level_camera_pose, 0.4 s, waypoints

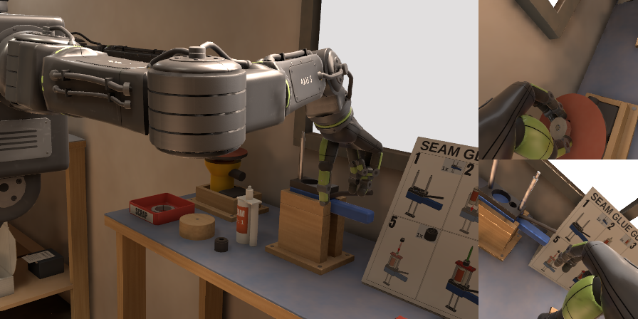R 176 260 863, 1 100 1, 73 -1 68, 70, tips 15 4 125, 24 89 125, 6 90 126, -10 40 66, -22 39 60. L -30 301 1381, 0 100 1, -100 0 -9, 23, tips 16 -28 124, 24 -65 125, 7 -66 125, -10 -41 57, -21 -40 52. Base. Camera 465, 1 24 97, 100 -4 0
R544565466501600501573499568070t500500500i500500500m500500500r500500500l500500500 L493575595500600501400500491023t500500500i500500500m500500500r500500500l500500500 B500500500

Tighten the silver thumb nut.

R544565466501600501573499568071i500501500m500501500r500500499 L493575596500600501414500552008t499486496i499504499m500509497r499497499l500499499
